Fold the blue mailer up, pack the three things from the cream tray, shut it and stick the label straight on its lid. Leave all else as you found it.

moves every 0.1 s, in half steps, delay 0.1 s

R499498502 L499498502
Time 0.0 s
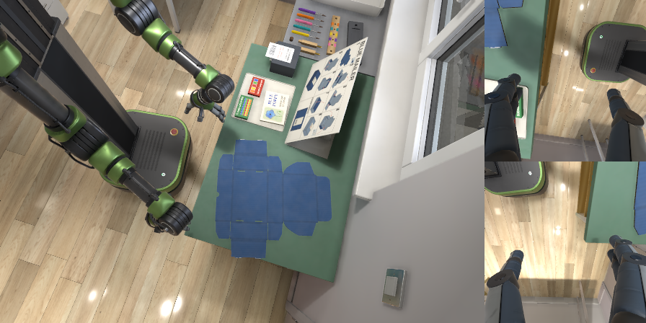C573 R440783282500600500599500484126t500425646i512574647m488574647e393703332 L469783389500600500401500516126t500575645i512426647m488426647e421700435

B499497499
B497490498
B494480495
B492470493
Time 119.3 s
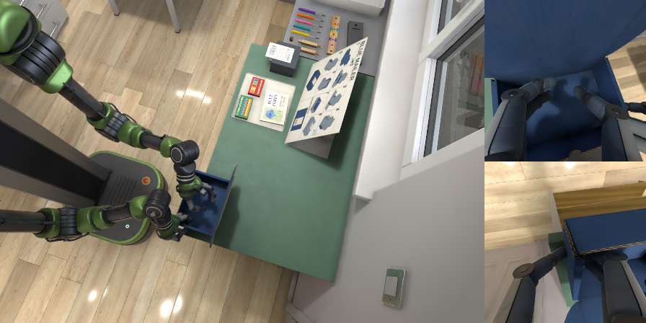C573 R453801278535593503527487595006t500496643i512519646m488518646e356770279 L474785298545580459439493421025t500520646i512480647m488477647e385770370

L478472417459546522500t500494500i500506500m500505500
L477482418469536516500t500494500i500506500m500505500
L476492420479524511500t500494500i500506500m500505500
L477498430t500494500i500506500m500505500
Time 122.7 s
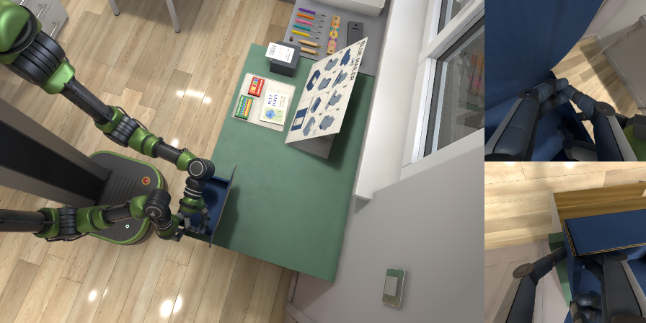C573 R453801278535593503527487595006t500495643i512519646m488518646e356770279 L469787275520569431422468446000t500505645i512496647m488500641e396766363

L488536500
L487534499t500497499m500492505
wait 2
Rt500510495i500494499m500490496 L485526498
Rt500518490i500487496m500483493 L485516498
Rt500522486i500483494m500479491 L486500501
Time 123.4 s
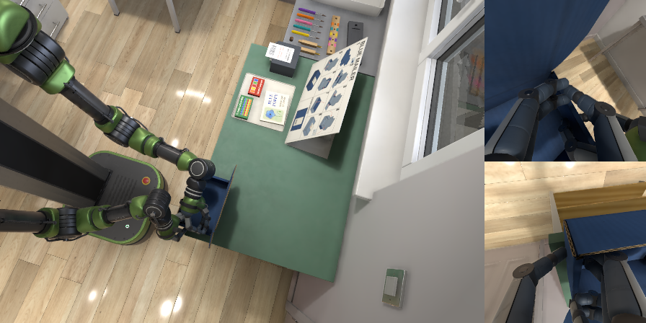C573 R453801278535593503527487595005t500496642i512518646m488518646e356770279 L469788275520569431423468446000t500506645i512497646m488501640e396766363

Rm500479491 L486482503505500503500t500497499m500492505
L486468519510494503500t500498499
R498498499m500478491 L489456540516486505500m500494503
R494498494t500515491i500488496m500482493 L491452572525474508500
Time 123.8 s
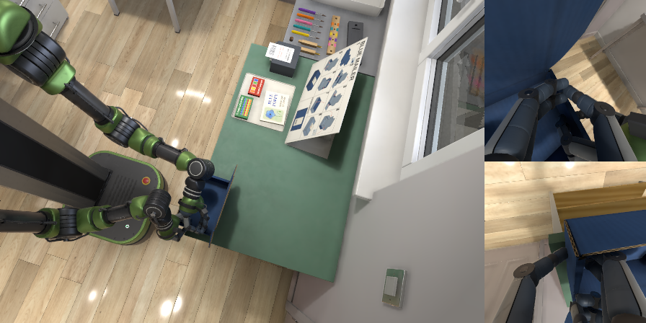C573 R453801278535594503527486595003t500498641i512518646m488518646e356770279 L467785277519572433424468444000t500505645i512497646m488495645e394767364

R490498485t500513493i500490497m500484494 L494460599535464512500
R485498470 L495472619541456513500
R482500456 L499482628544452515500m500500501
R477500449 L503488633546450516500m500501500
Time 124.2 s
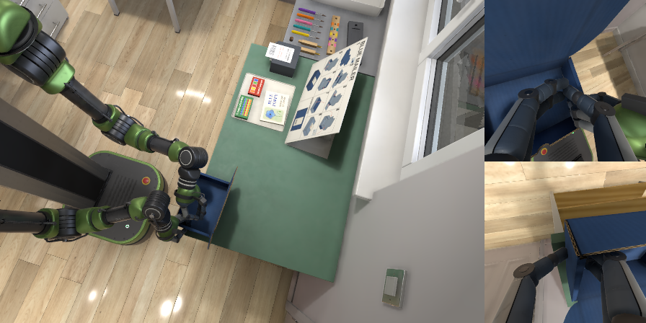C573 R452801276535593503527486595003t500497642i512518646m488518646e355770278 L467780289525582448435474428000t500505645i512497646m488493645e391768367

R477500449 L507492631546452516500
R483498459498498499500 L509496620543456514500
R488500474 L508496603537462513500t500498499
R492500486 L505498573527472509500
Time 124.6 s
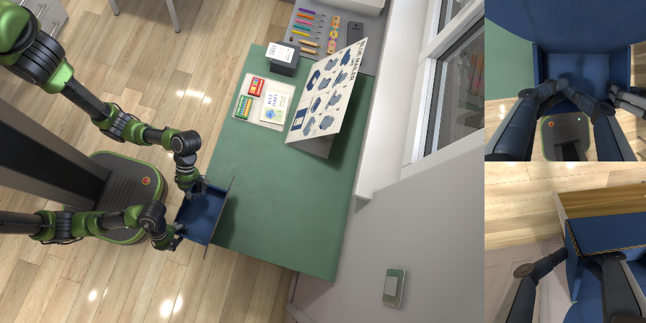C573 R449801268535593504526486596003t500497642i512518647m488518646e351771276 L468779312527594479460491409000t500505645i512497646m488493646e390769369

L502498546517482506500
hold
Lm500501500
hold
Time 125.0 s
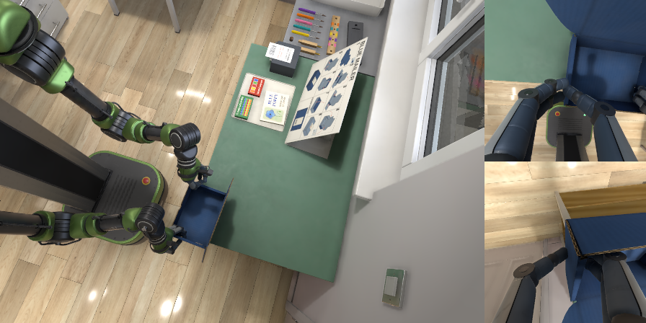C573 R448801267535593503526487596003t500497642i512518647m488517646e350771276 L469779320525596491469499405000t500505645i512497647m488493646e391769369

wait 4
R496498500
R496496500
hold
hold
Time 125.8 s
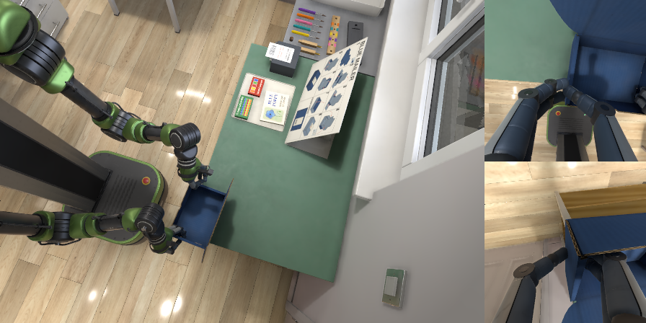C573 R448801267535593503526487596003t500497642i512518647m488517646e350771276 L469779320525596491470499405000t500505645i512497647m488494646e391769369

hold
hold
B503507500
B509519500
B517533501
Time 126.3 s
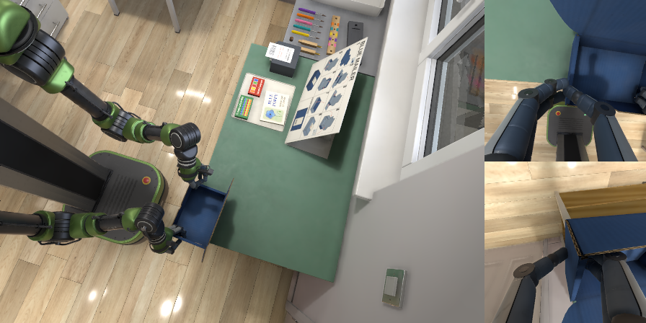C573 R449801268536593504526486596003t500497642i512518647m488517646e352771278 L470779322525596492470500405000t500505645i512497647m488494646e393769372

R505500508 B523544501
B527552502
B528556502
B528556502
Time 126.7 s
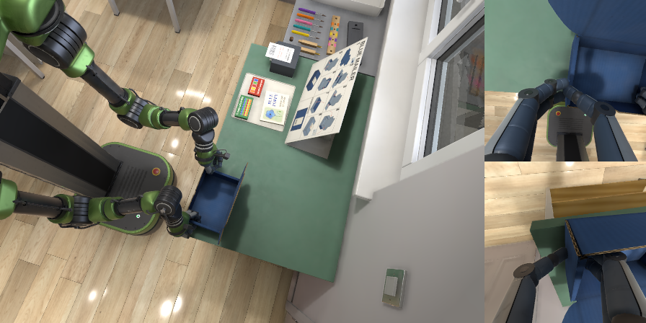C573 R467801286535594503525487596003t500497642i512518647m488517646e369771295 L487779340525597492470499405000t500505645i512497647m488494646e409769388

B526552501
B523545501
B518535501
B512523501
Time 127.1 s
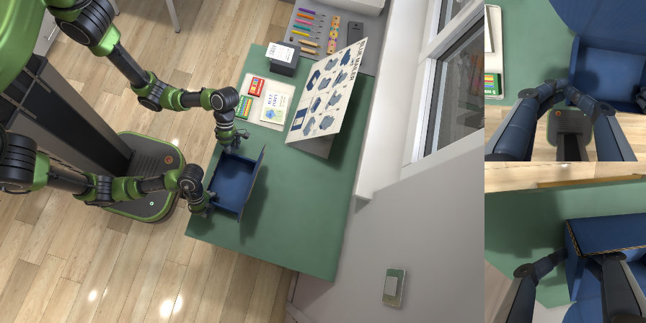C573 R482801302535594503525487596003t500497642i512518647m488517646e383771310 L502779356525596491471499404000t500505645i512497647m488494646e423769404

hold
hold
hold
hold
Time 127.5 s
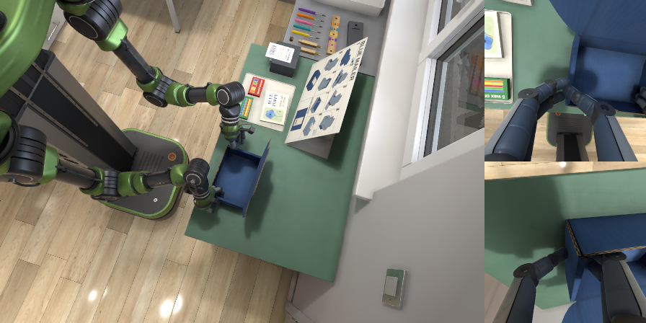C573 R483801304535593504525487596003t500497642i512518647m488517646e385772312 L503779358525596492471499404000t500505645i512497647m488494646e425769406

hold
hold
hold
hold
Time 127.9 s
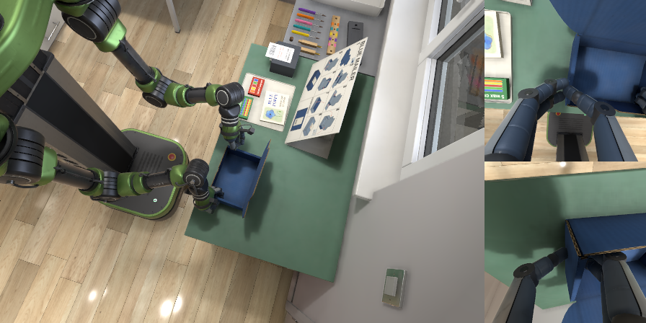C573 R483801304535593503525487596003t500497642i512518647m488517646e385771312 L504779358525596492471499404000t500505645i512497647m488494646e425769406

hold
hold
hold
Rt500513493m500485494
Rt500506497i500495499m500493498
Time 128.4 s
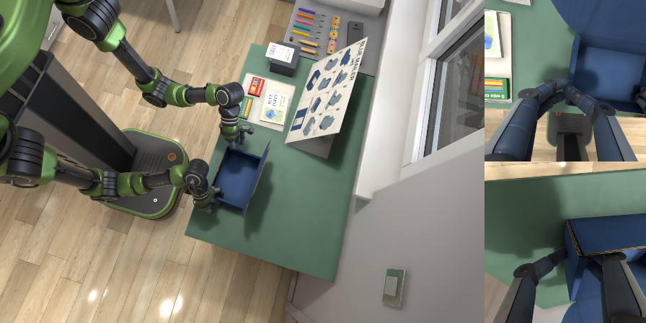C573 R483801304535593504525487596003t500497642i512518647m488517646e385771312 L503779358525596492471499404000t500505645i512497647m488494646e425769406

Rt500499500i500501500m500501500
Rt500498500i500502500m500502500
Rt500497500i500503500m500503500
Rt500497500i500503500m500503500
Rt500485502i500508500m500508500
Rt500482503m500508500
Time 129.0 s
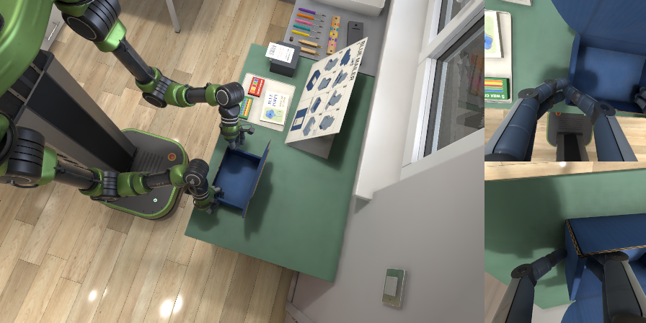C573 R483801304535593503525487596011t500493642i512522647m488521646e385771312 L503779358525596492471499404000t500505645i512497647m488494646e425769406

Rt500483502i500503499m500504500
Rt500490501
Rt500495501i500499500m500499500
hold
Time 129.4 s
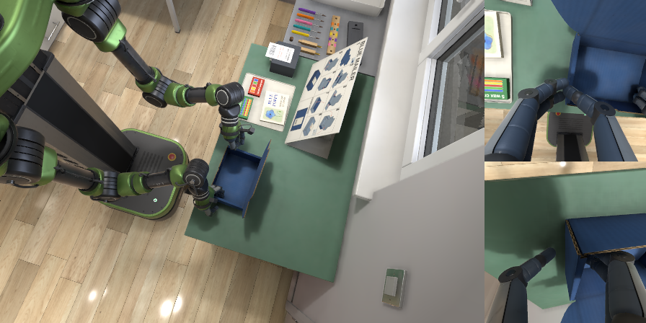C573 R483801304535593503525487596035t500475645i512526646m488527646e385771312 L503779358525596492471499404000t500505645i512497647m488494646e425769406

hold
Rt500499500
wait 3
R497490501e503490499 L497490501e501490498
R497474501e503476499 L497474501e501476498
R497456501e503460499 L497456501e503458499
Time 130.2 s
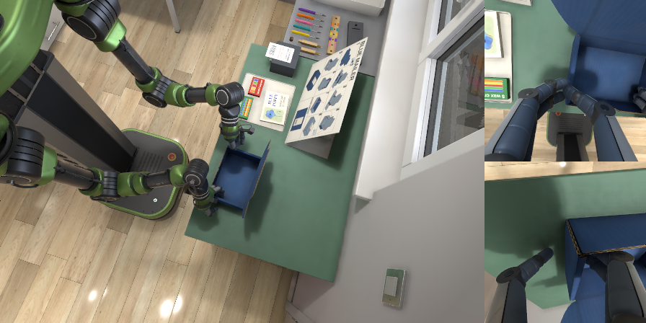C573 R483800304535593503525487596036t500473645i512526647m488526646e385770312 L503778358525596492471499404000t500505645i512497647m488494646e425768406

R500438500e504448500 L498438499e505446499
R500432500e506442501 L498432499e507440497
R500430500e506440501 L498430499e507440497
R497436501e503442499 L499436502e504440498
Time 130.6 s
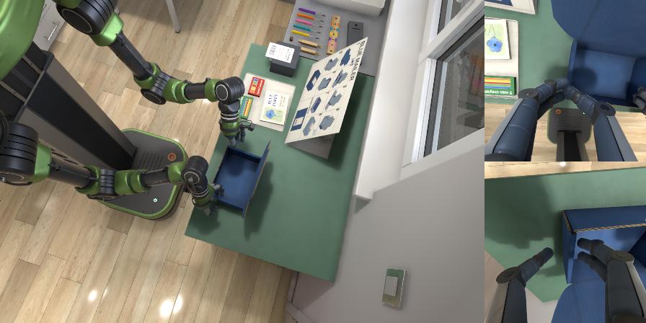C573 R483790304535593503525487596036t500473645i512526647m488526646e386762312 L503768358525596492471499404000t500505645i512497647m488494646e426759406

R497440501e502442501 L499440502e503442499
R497442501e500442500 L499442502e500442500
R498442499e503442499 L497442501e500442500
R498444499e503442499 L497444501e500442500
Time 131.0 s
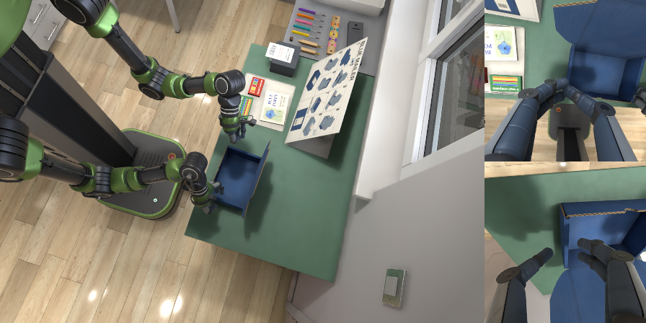C573 R483781304535593503525487596036t500473645i512526647m488526646e386753312 L503759358525596492471499404000t500505645i512497647m488494646e426750406

R498448499e500442500 L497448501e497444501
R499456502e498444499 L497456501e495446501
Re498460499 Le496462502
hold
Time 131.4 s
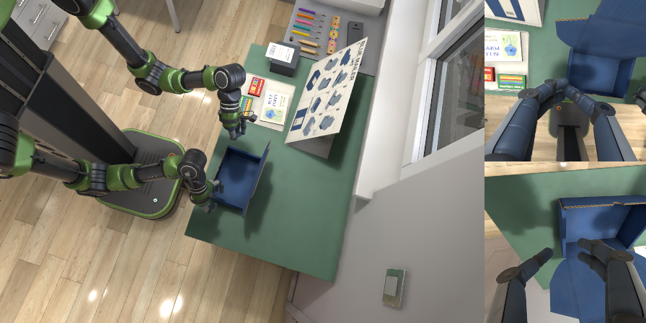C573 R483774304535593503525487596036t500473645i512526647m488526646e385747312 L503752358525596492471499404000t500505645i512497647m488494646e425744406

hold
hold
R498496499
hold
hold
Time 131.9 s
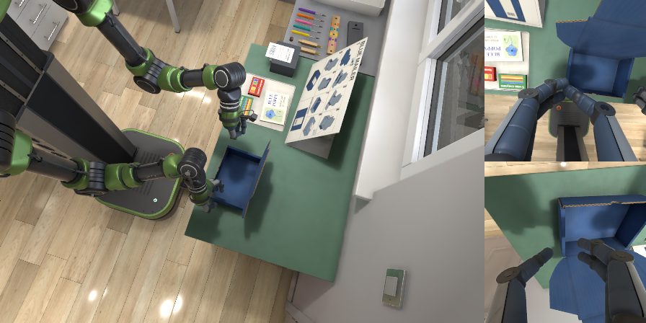C573 R483773304535593503525487596036t500473645i512526647m488526646e385744312 L503752358525596492471499404000t500505645i512497647m488494646e425741406

R499496495511508497500t500503500i500496500m500497500 L499506513500496500500i500502499
R497496489522520495500t500503499i500497499m500498499 L502516532499490502500t500507501i500493501m500493501
R499494478544540489500t500512497i500490498m500491498 L507534561498472503500t500525503i500479502m500477503
R498492468562558486500t500502500i500498500m500498500 L510550588496452507500t500536502i500466501m500472502
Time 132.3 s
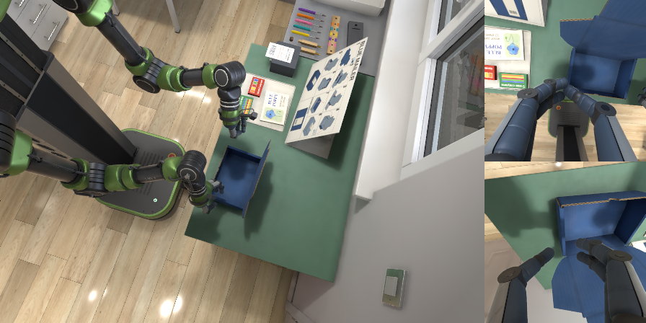C573 R483773303537593507530480593032t500475645i512524646m488524646e385744312 L504753360525597492473499404000t500508645i512494647m488491646e424741407

R499490460576572483500t500510497i500491498m500492498 L512564611493424512500t500529500m500470500
R498488457584582481500t500496502i500502501m500501501 L515570622491400515500t500520498i500476498m500479498
R498488454589588481500 L516574627491384518500t500510498
R497488456589592484500 L515576629490376520500
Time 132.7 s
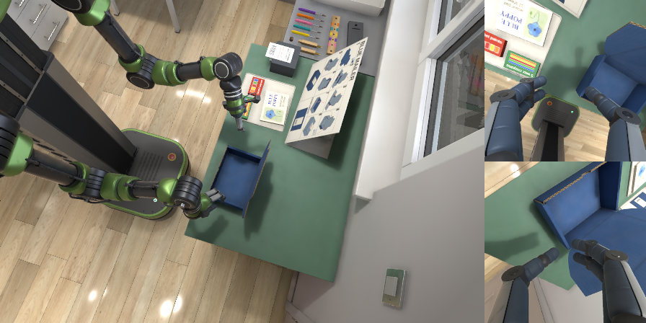C573 R484772297552582526557445561021t500481644i512519646m488519645e384744308 L506763377520598497513495401064t500542646i512461647m488460647e416744412

R498488457592592491500t500498501m500502501 L516576631490372520500m500498500
R500488458594594496500 L516576631489372519500
R500488458597592505500 L517572625490380517500
R500488458602588513500 L516566615492392514500
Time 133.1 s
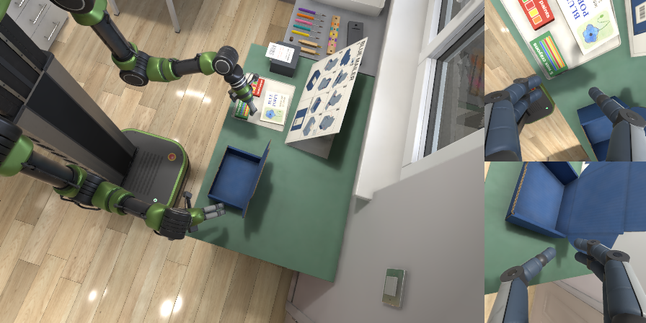C573 R484770291571564530568427496027t500477646i512521647m488522647e380745305 L508775397508600501573495432072t500545646i512456646m488456647e409745415

R500486458604582521500 L512552592495418511500
R502486459604572526500 L507536565498442508500
R500488465592558526500 L504520535500468504500
R501490472574542521500
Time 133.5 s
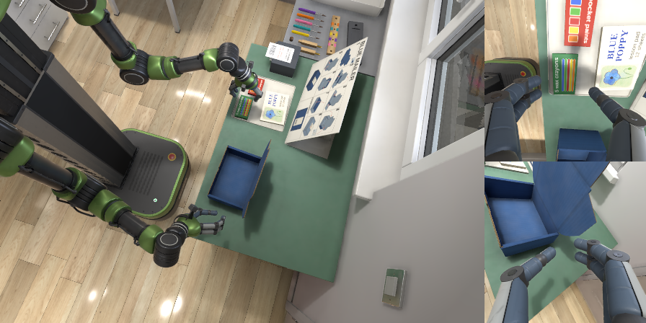C573 R485768283578555530556460428027t500477646i512522647m488522647e380744301 L510783412501600500596499472072t500545646i512456646m488456647e408745416

R500492481547526515500 L499502506
hold
hold
hold
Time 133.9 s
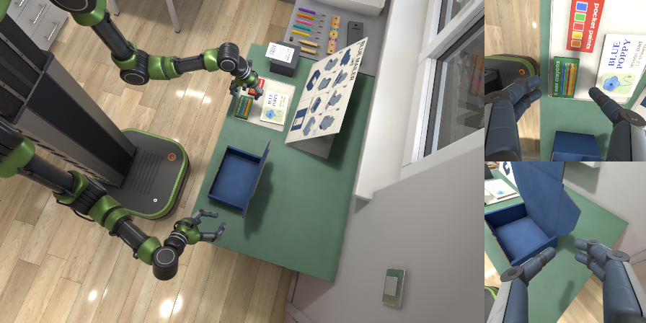C573 R485767281578554533550479416027t500477646i512522647m488522647e381744299 L510784412501600500597499474072t500545646i512456646m488456647e408745416

hold
hold
L497512493
L495526490
L493552481
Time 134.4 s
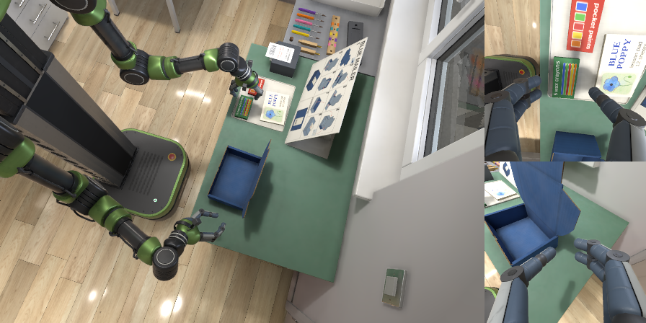C573 R485767281578553533549480415027t500477646i512522647m488522647e381744299 L510785412501600500596499474072t500545646i512456646m488456647e408745416

L491572476t500496500i500504500m500504500
L490580475t500495500i500505500m500505500
L492576479t500495500
L495558485
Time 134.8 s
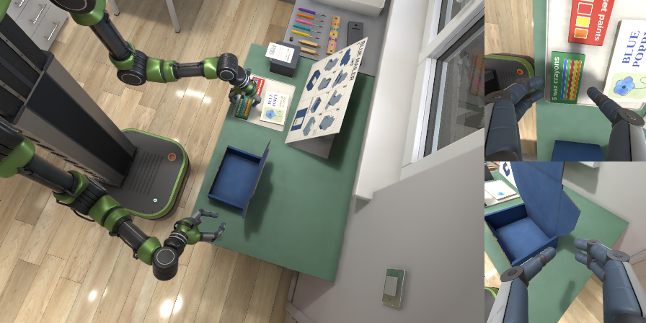C573 R485767281578553533549480416027t500477646i512522647m488522647e381744299 L509797408500600501596500474064t500541646i512460646m488460647e406745416

L498540492
L502522497
L505510499
L508504498
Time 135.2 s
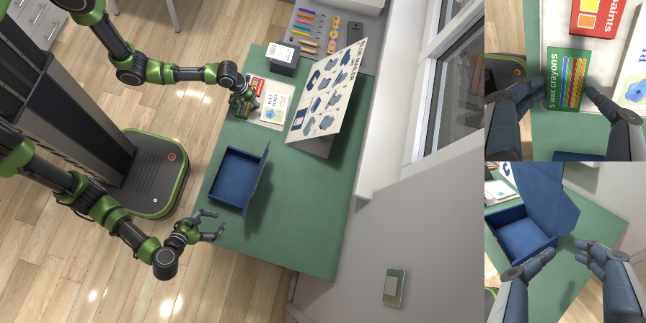C573 R485767281578553533549480416027t500477646i512522647m488522647e381744299 L509802407501600500596500474062t500540646i512461646m488461647e405745416

L511504497
L508504498
L505506499
hold
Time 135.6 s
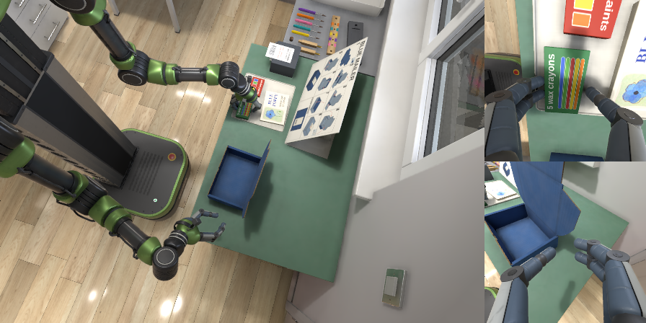C573 R485767281578553533549480416027t500477646i512522647m488522647e381744299 L511803407501600500596499474062t500540646i512461646m488461647e407745416

hold
Lm500501500
Lt500492500i500508500m500508500
Lt500498500i500502500m500502500
Lt500495500i500504500m500505500
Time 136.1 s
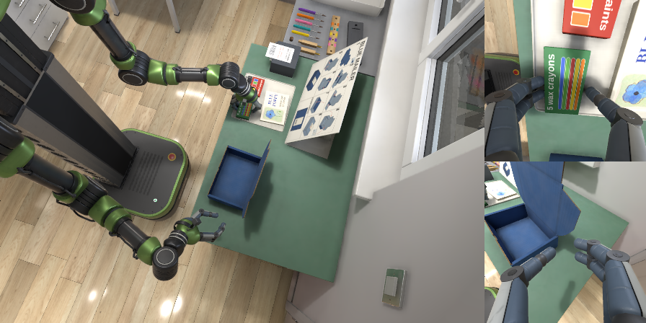C573 R485767281578553533549480416027t500477646i512522647m488522647e381744299 L511803407500600500596500474057t500537646i512463647m488462647e407745416

Lt500492498i500506499m500507499
Lt500490498i500508499m500508499
Lt500490498i500509499m500509499
Li500510499m500509499
